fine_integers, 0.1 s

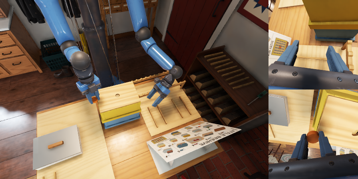R 556 -126 305, 26 -1 -97, -33 94 -10, 29. L 606 198 177, 24 -67 -70, -94 3 -34, 70. Base. Camera 945 -75 921, -51 22 -83, 35 94 4
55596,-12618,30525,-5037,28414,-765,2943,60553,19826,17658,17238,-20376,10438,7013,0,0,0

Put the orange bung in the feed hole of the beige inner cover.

55729,-7345,31097,-5880,28465,-86,42,60547,19829,17664,17236,-20375,10440,7013,0,-15,-1
